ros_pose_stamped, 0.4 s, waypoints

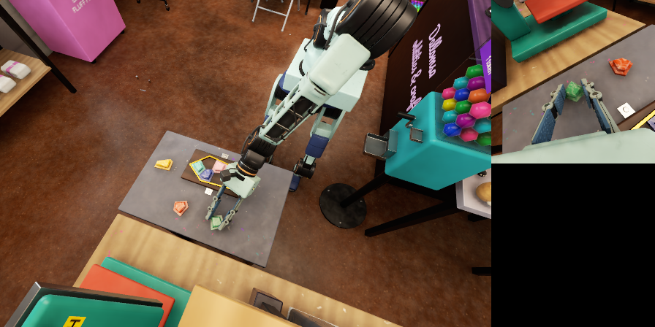R 644 -106 31, 75 -17 -63, -22 -98 0, 39. Base. Camera 757 26 745, -41 -17 -90, -42 91 2
pose: {position: {x: 0.6441, y: -0.1062, z: 0.0312}, orientation: {x: 0.898, y: -0.101, z: 0.425, w: 0.047}}
gripper: {position: 0.0388}
base: {forward: 0.0000, left: 0.0000, turn_left: 0.000}

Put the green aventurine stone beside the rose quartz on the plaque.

pose: {position: {x: 0.6405, y: -0.1083, z: 0.0692}, orientation: {x: 0.900, y: -0.086, z: 0.426, w: 0.039}}
gripper: {position: 0.0331}
base: {forward: -0.0002, left: 0.0000, turn_left: 0.000}
